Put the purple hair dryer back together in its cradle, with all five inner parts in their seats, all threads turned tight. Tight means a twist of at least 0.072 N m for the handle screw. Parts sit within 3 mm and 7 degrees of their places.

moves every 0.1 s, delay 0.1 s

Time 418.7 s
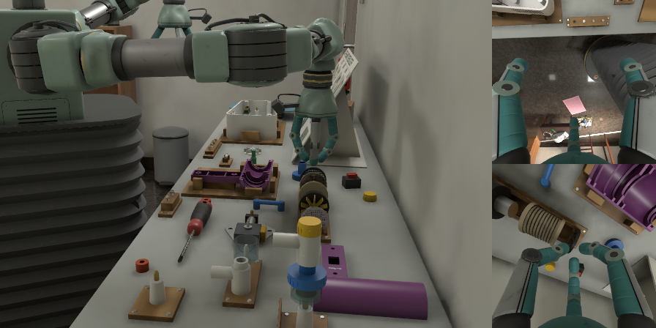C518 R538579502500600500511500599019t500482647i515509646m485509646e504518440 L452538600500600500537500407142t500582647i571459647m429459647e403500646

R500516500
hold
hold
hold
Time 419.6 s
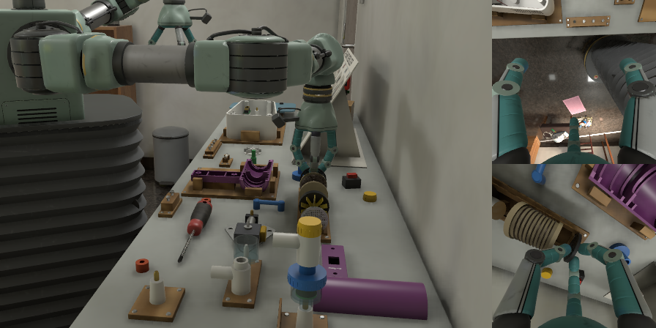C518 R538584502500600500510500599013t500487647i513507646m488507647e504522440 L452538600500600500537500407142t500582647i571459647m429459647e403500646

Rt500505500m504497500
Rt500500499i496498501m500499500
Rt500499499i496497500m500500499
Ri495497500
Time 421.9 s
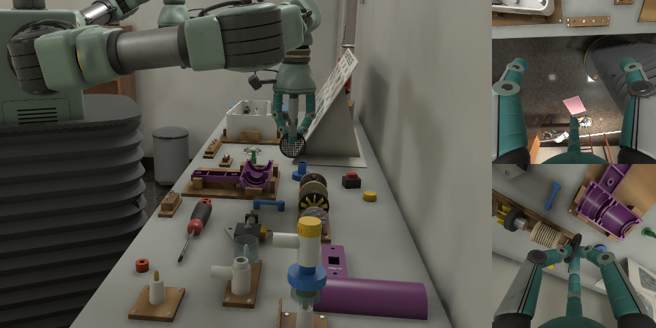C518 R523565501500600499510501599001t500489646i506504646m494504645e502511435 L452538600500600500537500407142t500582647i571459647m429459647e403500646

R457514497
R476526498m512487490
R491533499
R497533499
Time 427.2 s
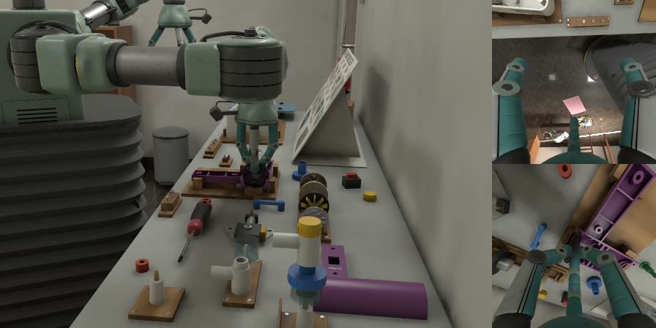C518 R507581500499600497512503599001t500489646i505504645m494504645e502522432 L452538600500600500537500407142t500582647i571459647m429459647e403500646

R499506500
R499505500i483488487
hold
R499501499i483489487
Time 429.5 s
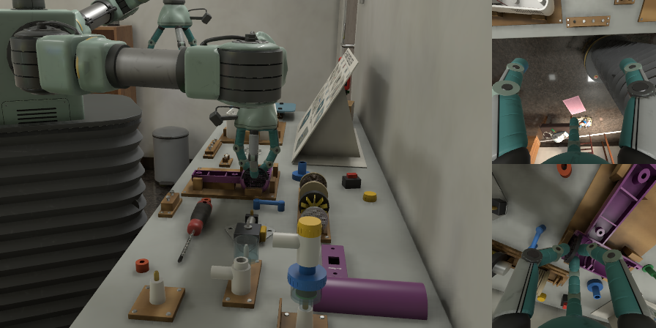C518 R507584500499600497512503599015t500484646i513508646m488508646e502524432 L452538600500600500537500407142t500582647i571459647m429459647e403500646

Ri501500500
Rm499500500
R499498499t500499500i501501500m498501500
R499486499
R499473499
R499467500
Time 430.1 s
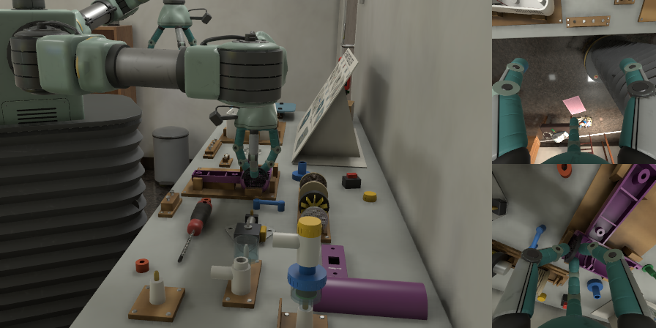C518 R507583500499600497512503599018t500483646i514508646m485509646e502524432 L452538600500600500537500407142t500582647i571459647m429459647e403500646

R500472498
R506483487
R514492471
R524498454
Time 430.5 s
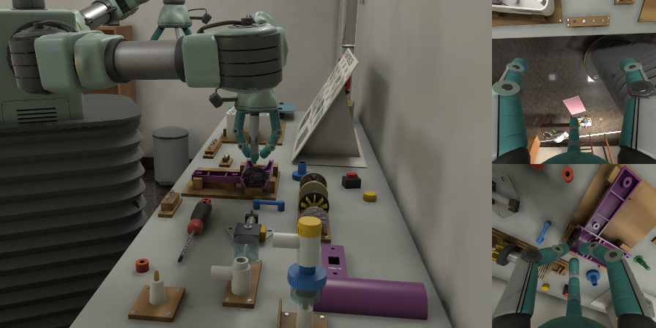C518 R507574499499600497512503599019t500483646i515509646m485509646e502518431 L452538600500600500537500407142t500582647i571459647m429459647e403500646

R530501442501499499500
R533502435
R534502433501499499500
R534501433501500499500
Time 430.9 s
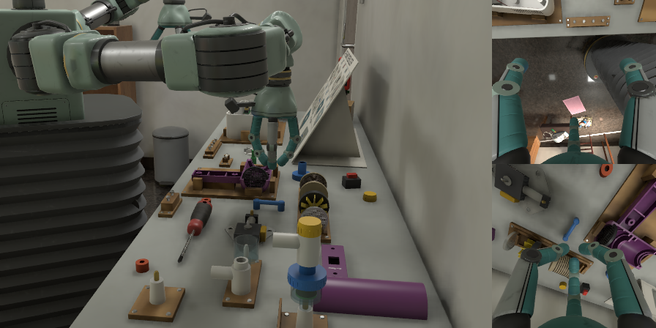C518 R517574482499600498511502599019t500483646i515509646m485509646e495518416 L452538600500600500537500407142t500582647i571459647m429459647e403500646

R534501435501500499500
R530501442
R524501453
R514500470
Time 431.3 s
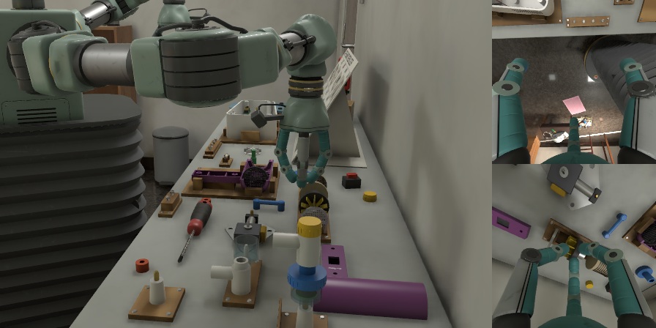C518 R529575460500600499511501599019t500483646i515509646m485509646e486519404 L452538600500600500537500407142t500582647i571459647m429459647e403500646

R506499485500500500500
hold
R499498500
hold
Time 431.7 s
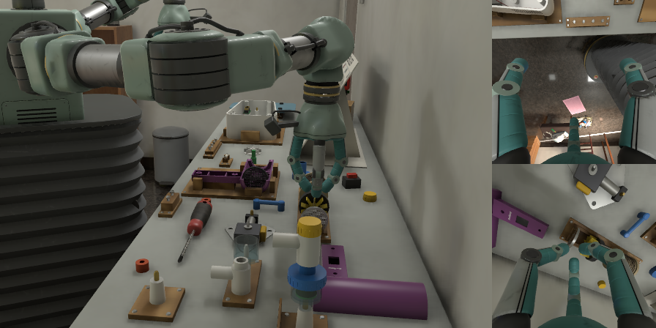C518 R533575452500600500511500599019t500483646i515509646m485509646e484519401 L452538600500600500537500407142t500582647i571459647m429459647e403500646

hold
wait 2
R499498502
hold
hold
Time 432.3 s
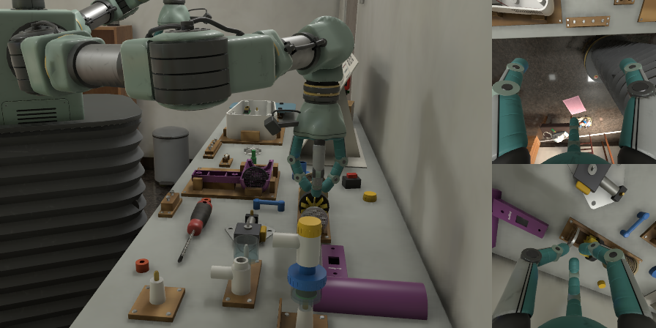C518 R533575453500600500511501599019t500483646i515509646m485509646e484519401 L452538600500600500537500407142t500582647i571459647m429459647e403500646

hold
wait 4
R498511499
R498524499501500499500
R497531499
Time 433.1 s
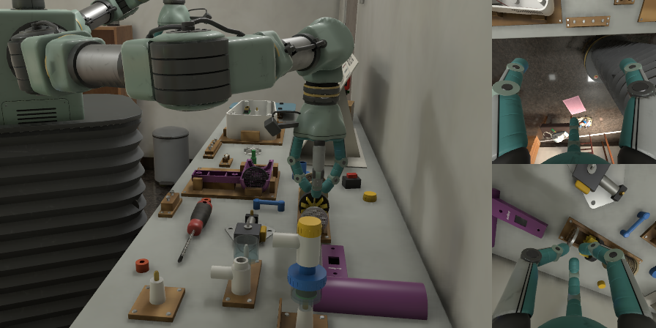C518 R533577453500600500511500599019t500483646i515509646m485509646e484519402 L452538600500600500537500407142t500582647i571459647m429459647e403500646

R498528499e501508502
R499518500e502504502
hold
hold
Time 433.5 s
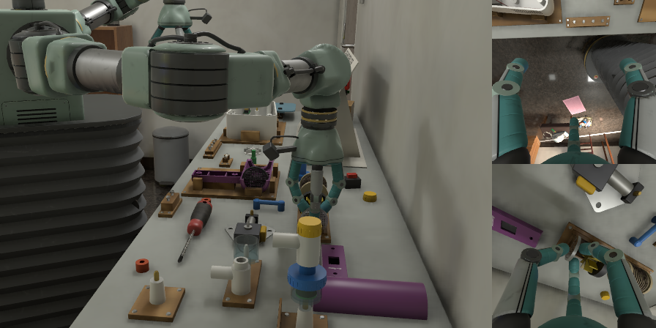C518 R532586452501600500511500599019t500483646i515509646m485509646e484522401 L452538600500600500537500407142t500582647i571459647m429459647e403500646

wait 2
Rt500504500i496498500m504498500
hold
Ri496497500m504498500
Rt500504500i496497500m504497500
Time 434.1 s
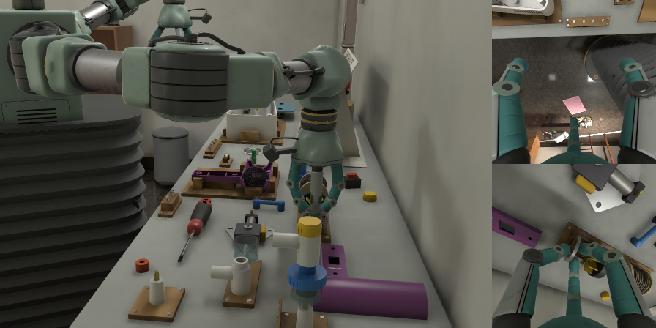C518 R532587452501600500511500599014t500485646i513508647m487508646e484523401 L452538600500600500537500407142t500582647i571459647m429459647e403500646

Ri496497500m504497500
Rt500500501i495497500m504497500
Rt500499500i500500499m505497500
Ri501500499m505497499
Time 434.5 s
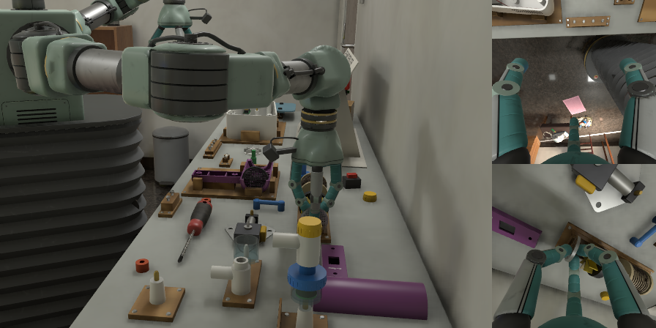C518 R532586452501600500511500599007t500487647i509506647m490506647e484523401 L452538600500600500537500407142t500582647i571459647m429459647e403500646

Rt500502499i499499499
Rt500508497i491494496m507495495
Rt500514493i483490490m513491490
Rt500518491i479488486m518488486
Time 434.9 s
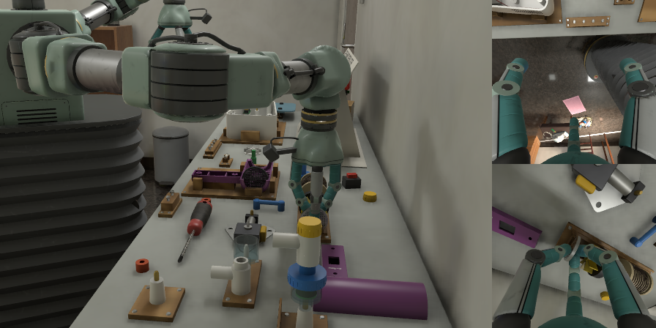C518 R532587452501600500511500599004t500487647i508505646m494504647e484523401 L452538600500600500537500407142t500582647i571459647m429459647e403500646

Rt500517491
Rm518489486
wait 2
R499482500
R499464500
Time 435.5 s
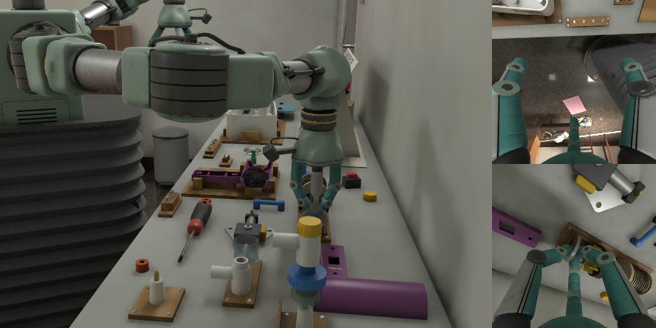C518 R532587452501600500511500599001t500488646i505504645m494504646e484523401 L452538600500600500537500407142t500582647i571459647m429459647e403500646

R499447500
R497444502
R495457512
R492474525
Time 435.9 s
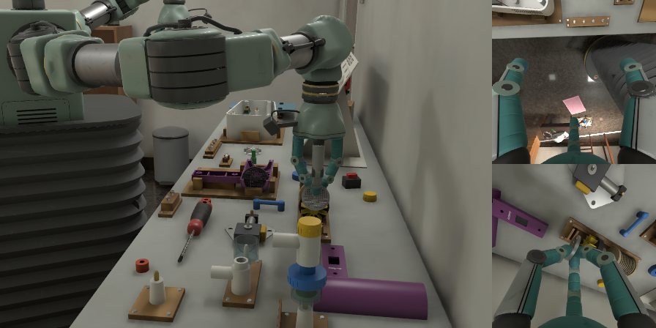C518 R532573452501600501511499599000t500488646i505504645m495504646e483517401 L452538600500600500537500407142t500582647i571459647m429459647e403500646

R487489545499499501500
R482495562
R478498574498499500500
R477498578
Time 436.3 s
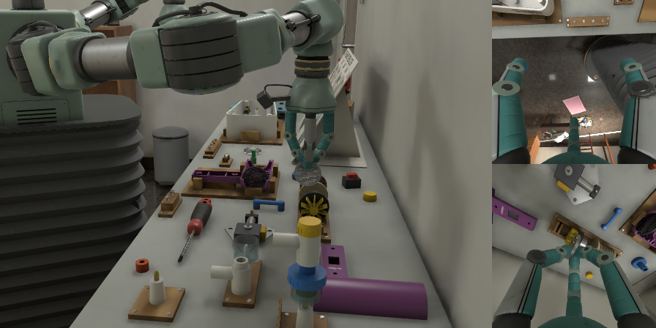C518 R529566465500600500510500599000t500488646i505504645m495504646e489514407 L452538600500600500537500407142t500582647i571459647m429459647e403500646

R477499579
R477499579499500500500
R477499578e526497566
R477499578
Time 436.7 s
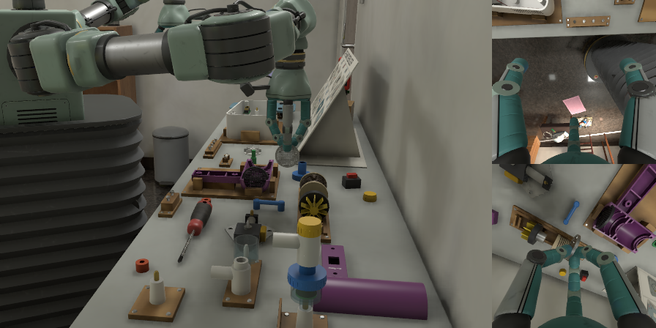C518 R521566492501600498510502599000t500488646i505504645m495504646e499514426 L452538600500600500537500407142t500582647i571459647m429459647e403500646

R478498578500499500500
R478499577500499500500
R480500569
R483504557499500500500
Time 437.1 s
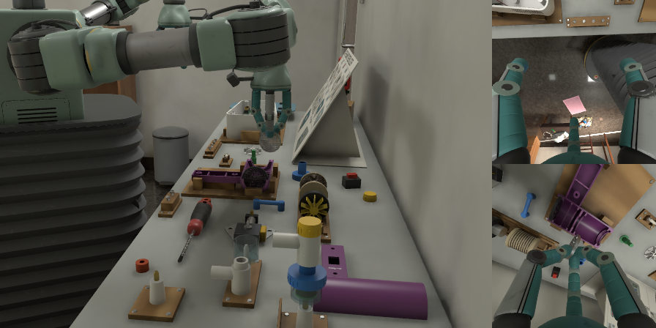C518 R514566518501600497509503600000t500488646i505504645m495504646e506513450 L452538600500600500537500407142t500582647i571459647m429459647e403500646

R489515536
R494526517
R498533504
R499533499
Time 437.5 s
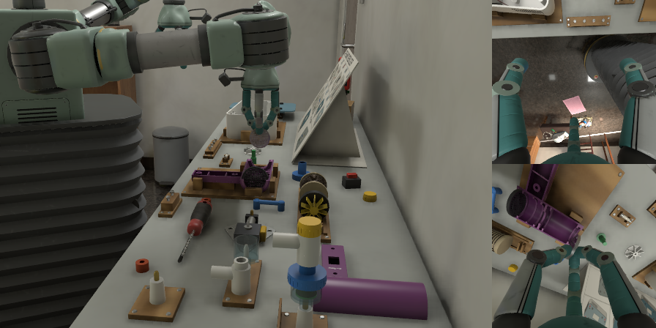C518 R510571534501600495509505599000t500488646i505504645m495504646e507515466 L452538601500600500537500407142t500582647i571459647m429459647e403500646

R499523499
R499511499
hold
hold
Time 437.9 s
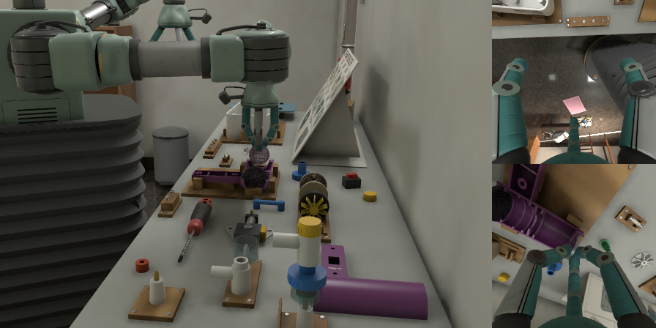C518 R509580534500600496509504599000t500488646i505504645m495504646e507521466 L452538600500600500537500407142t500582647i571459647m429459647e403500646

hold
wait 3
R500499498
R500499497
hold
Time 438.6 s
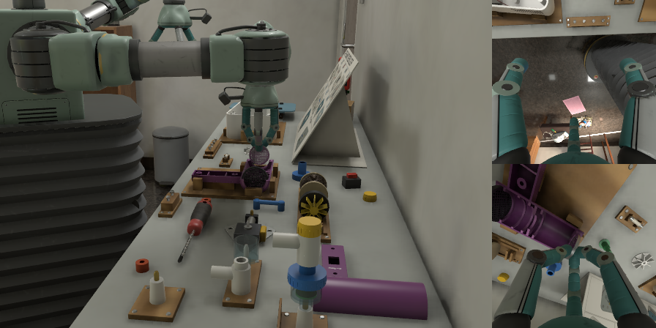C518 R510580534501600496509504599000t500488646i505504645m495504646e507522466 L452538600500600500537500407142t500582647i571459647m429459647e403500646

hold
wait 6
R500498499
R501497499
R502497500500499500500
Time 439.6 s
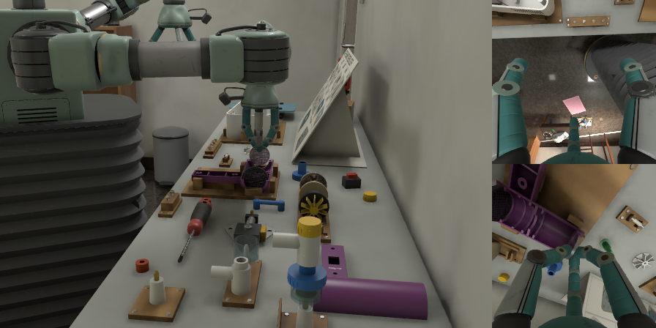C518 R510580534501600496509504599000t500488646i505504645m495504646e507522466 L452538600500600500537500407142t500582647i571459647m429459647e403500646

R501499500
R500501499
R499503499
R499503499
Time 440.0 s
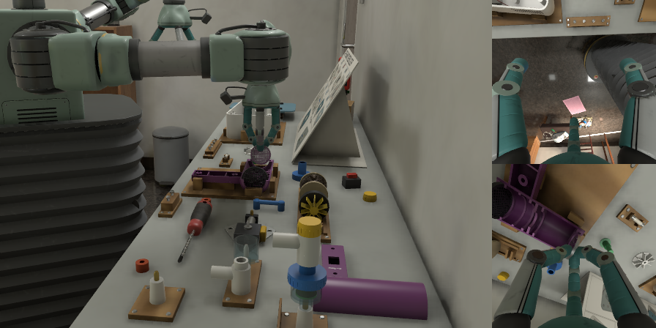C518 R510580534500600496508504600000t500488646i505504645m495504646e507521466 L452538600500600500537500407142t500582647i571459647m429459647e403500646

R499503499
R499504499
R500505499
R500505499
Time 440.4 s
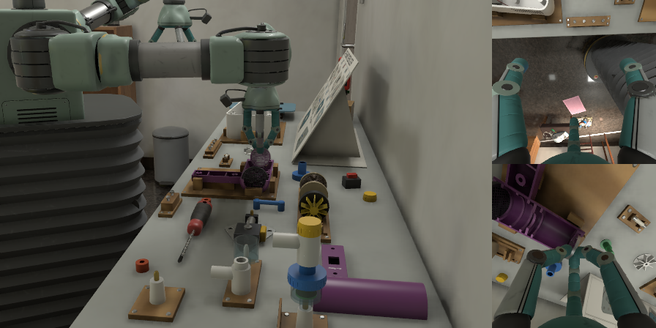C518 R510581534500600496508504600000t500488646i505504645m495504646e507522466 L452538600500600500537500407142t500582647i571459647m429459647e403500646

R500505499
hold
hold
R499500499
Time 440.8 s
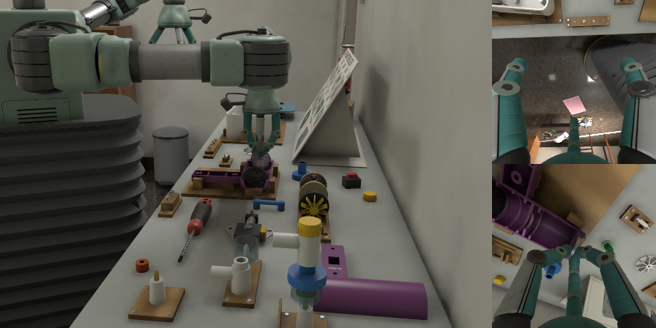C518 R510583534500600496508504600000t500488646i505504645m495504646e507524466 L452538600500600500537500407142t500582647i571459647m429459647e403500646

hold
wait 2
Rt500508496i491494494m509494494
Rt500499500i499500500m501500500
Rt500498500i501501500m499501500
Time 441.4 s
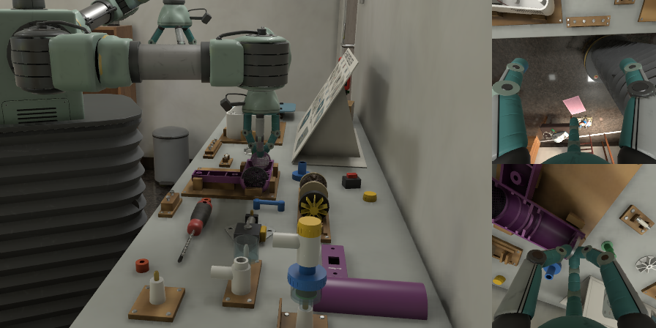C518 R510583534501600496508504600001t500488647i505504645m494504646e507524466 L452538600500600500537500407142t500582647i571459647m429459647e403500646

Rt500498500i502501500m498501500
Rt500497499i503502499m497501499
Rt500496500i506503500m495503500
Rm494503501
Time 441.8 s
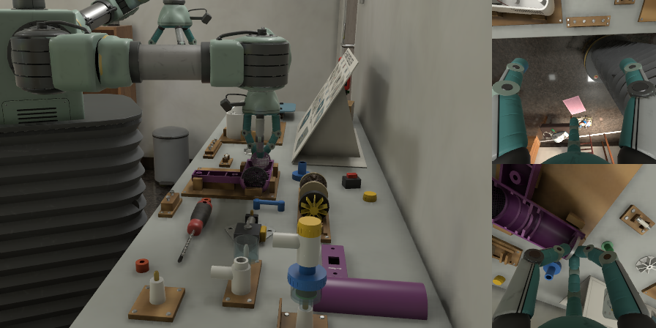C518 R510584534500600496508504600008t500484646i508506645m492505646e507524466 L452538600500600500537500407142t500582647i571459647m429459647e403500646

Rt500500501i505502501
Rt500501500
hold
hold
R499482499t500492500i508504500m492504500
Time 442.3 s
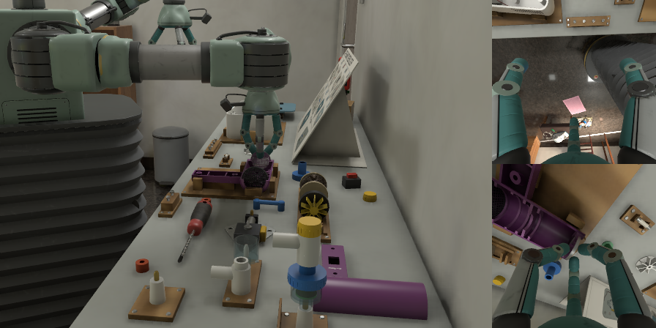C518 R510584534500600496508504600016t500483647i513508646m487508647e507524466 L452538600500600500537500407142t500582647i571459647m429459647e403500646

R499469498t500484500i515508500m485508500
R500466497500497500500t500480500i519510500m481511500
R502476494500490500500
R506488487500475501500i508505500
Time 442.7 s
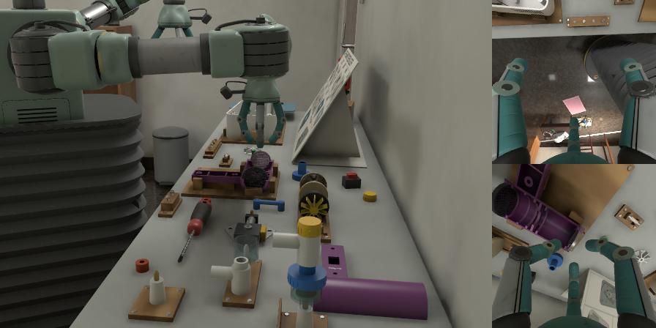C518 R510575533501600496507504600050t500466647i528516646m472516647e507519466 L452538600500600500537500407142t500582647i571459647m429459647e403500646

R512495480501460502500
R515499474501448502500t500499500
R516500471501443502500
R516500470500440502500
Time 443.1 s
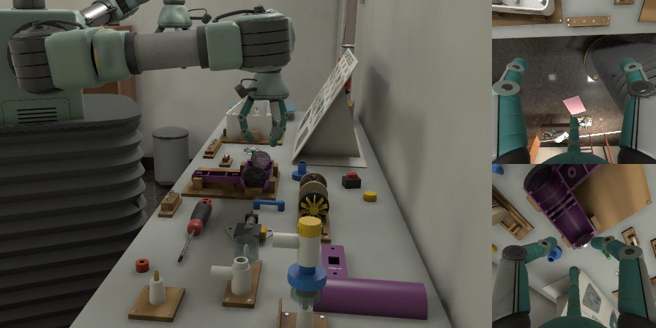C518 R515574527500600497461503592061t500462647i533519646m466519647e507515460 L452538600500600500537500407142t500582647i571459647m429459647e403500646

R516500470500439502500
R517500470500439502500
R517501470501439501500
R517501470501439501500
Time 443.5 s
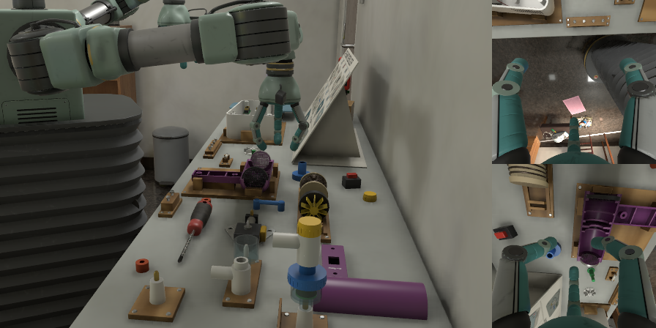C518 R520574517500600497411501545061t500462647i533519646m466519647e506511451 L452538600500600500537500407142t500582647i571459647m429459647e403500646

R516501469501439501500
R517500469500439501500
R517500470500439501500
R517500471500439501500
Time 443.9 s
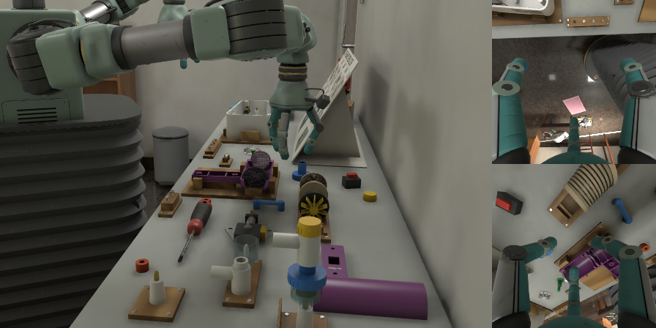C518 R527575507500600498403500475061t500462647i533519646m466519647e504508442 L452538600500600500537500407142t500582647i571459647m429459647e403500646

R516500470501439501500
R516500470501439500500
R516500470501440500500
R515500474501446500500
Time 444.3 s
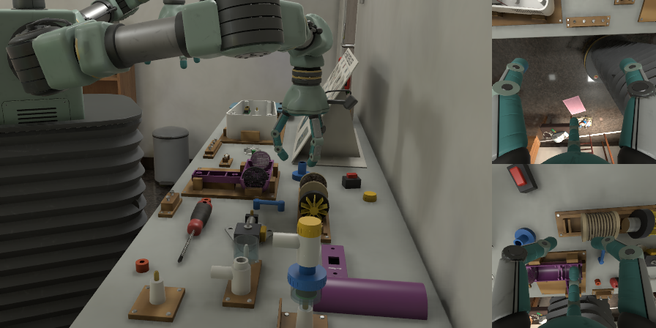C518 R532575497500600499443500418061t500462647i533519646m466519647e502507436 L452538600500600500537500407142t500582647i571459647m429459647e403500646

R512500479500456500500
R507500487500472500500
hold
R500499498500495500500
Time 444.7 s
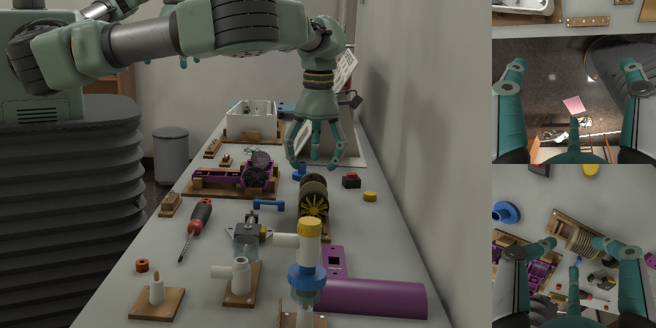C518 R537576491500600500487500401061t500462647i533519646m466519647e500506431 L452538600500600500537500407142t500582647i571459647m429459647e403500646

hold
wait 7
R498498501
hold
hold
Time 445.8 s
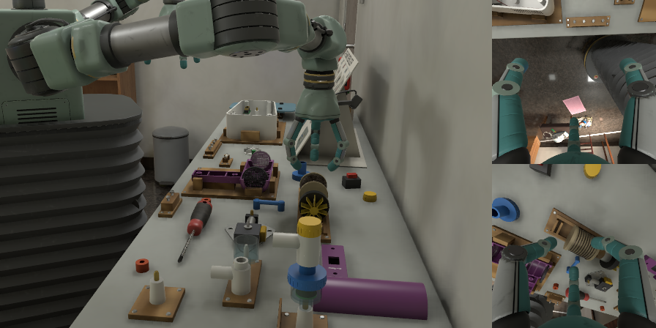C518 R537576491500600500489500401061t500462647i533519646m466519647e500506431 L452538600500600500537500407142t500582647i571459647m429459647e403500646

hold
R499511500
R499523500
R499530500
R499527500
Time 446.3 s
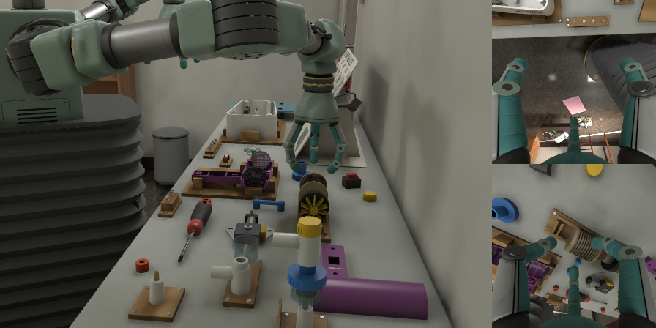C518 R537579491500600500489500401061t500462647i533519646m466519647e500507431 L452538600500600500537500407142t500582647i571459647m429459647e403500646

R499517500
hold
hold
hold
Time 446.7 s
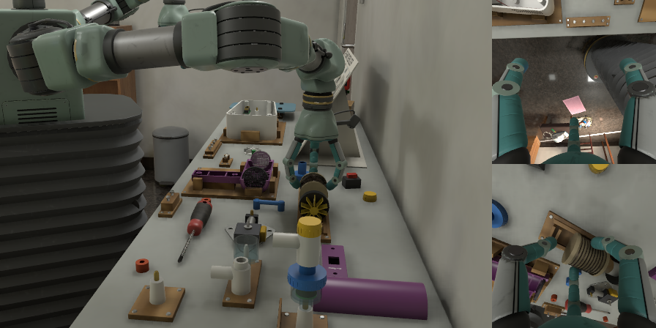C518 R537586491500600500489500401061t500462647i533519646m466519647e501511432 L452538600500600500537500407142t500582647i571459647m429459647e403500646

Ri491495500m509495500
Ri493496502m508495501
Ri493496501m508495501
Ri493496501m508496500
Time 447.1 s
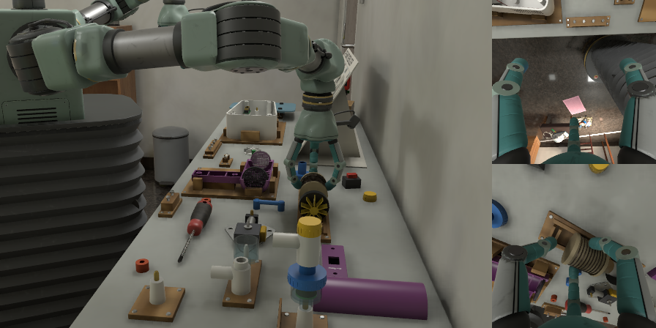C518 R537586491500600500489500401056t500462647i531517648m470517648e501512432 L452538600500600500537500407142t500582647i571459647m429459647e403500646

Ri491496500m510496499
Ri490497500m511496499
Rm510497499
R499501500
hold
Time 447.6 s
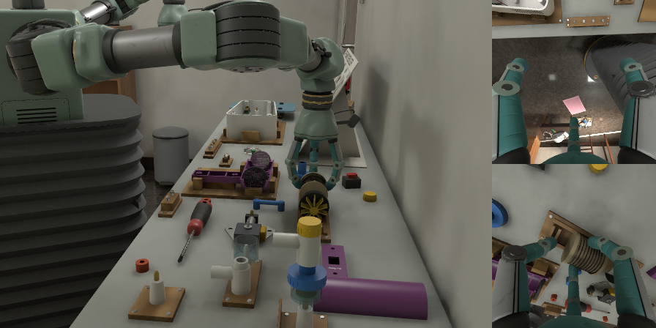C518 R537586491500600500489500401054t500462647i530516650m471515650e501511432 L452538600500600500537500407142t500582647i571459647m429459647e403500646

hold
R499486500
R499469500
R499451500
R497444500
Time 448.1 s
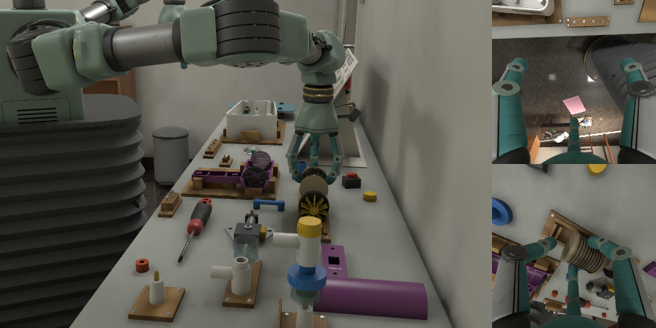C518 R537581491500600500489500401054t500462647i530515650m471514650e501509432 L452538600500600500537500407142t500582647i571459647m429459647e403500646

R495454503
R491470510
R481486525
R470494541
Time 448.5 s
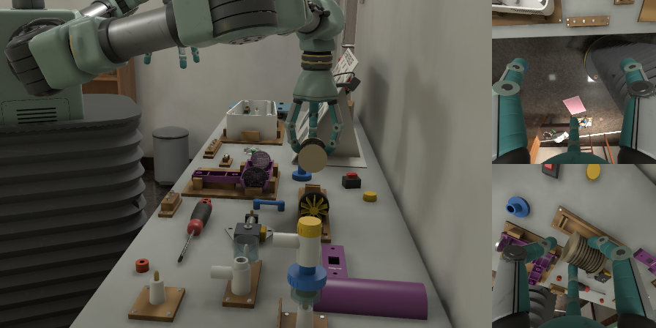C518 R535567493500600500489500401054t500462647i530515650m471514650e499501432 L452538600500600500537500407142t500582647i571459647m429459647e403500646

R460498554
R455499560
R453499562499499500500
R455499560
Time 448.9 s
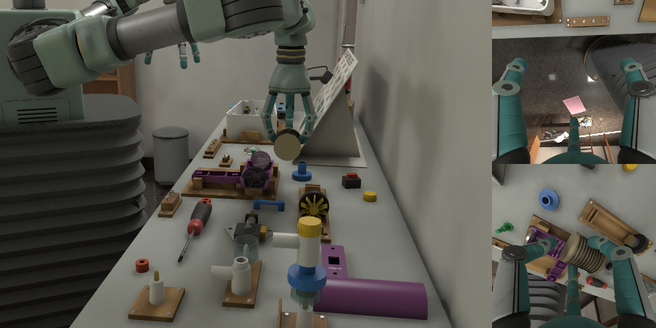C518 R522566511500600500489500401054t500462647i530515650m471514650e501500442 L452538600500600500537500407142t500582647i571459647m429459647e403500646

R462499549
R472499535
R484499519
R492501508
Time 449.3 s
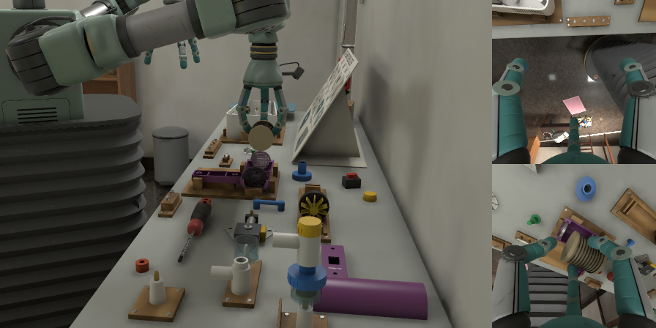C518 R510566527500600499490499401054t500462647i530515650m471514650e503499457 L452538601500600500537500407142t500582647i571459647m429459647e403500646

R498511501
R499522499
R500530498
R500530499
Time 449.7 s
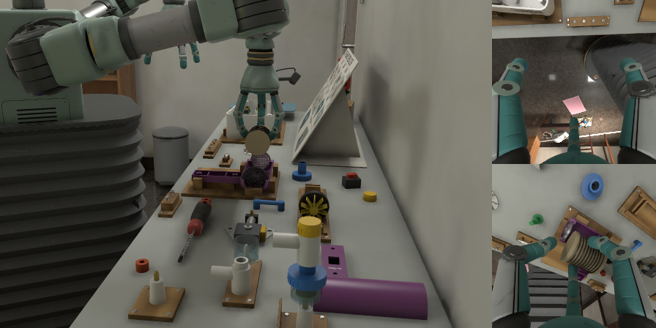C518 R509571528500600499490499401054t500462647i530515650m471514650e504501459 L452538600500600500537500407142t500582647i571459647m429459647e403500646

R500521499
R499510499
hold
hold
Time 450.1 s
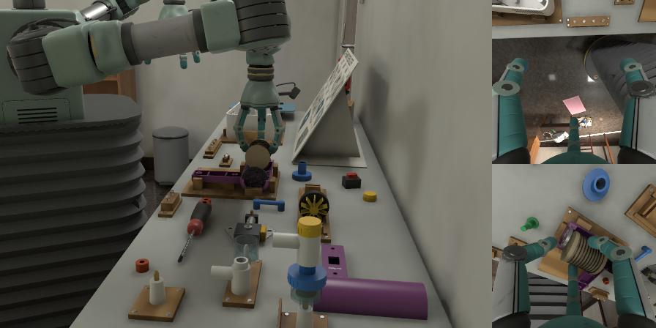C518 R509578528500600499490499401054t500462647i530515650m471514650e505506459 L452538600500600500537500407142t500582647i571459647m429459647e403500646

hold
hold
hold
hold
R500499498
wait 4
